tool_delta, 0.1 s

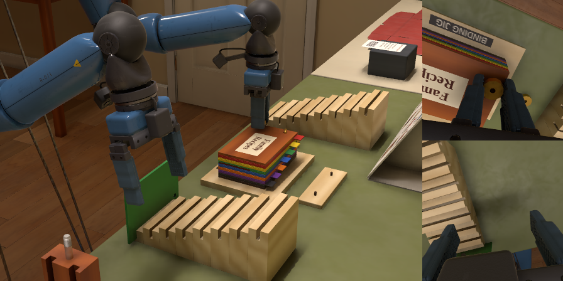R -87 482 842, 20 97 -14, -58 0 -82, 94. L 100 565 1253, 0 100 0, 32 0 95, 25. Base. Camera 1476, 0 44 90, 100 1 0

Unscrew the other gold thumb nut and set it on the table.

R500500500 L501500500500500442492 B500500500
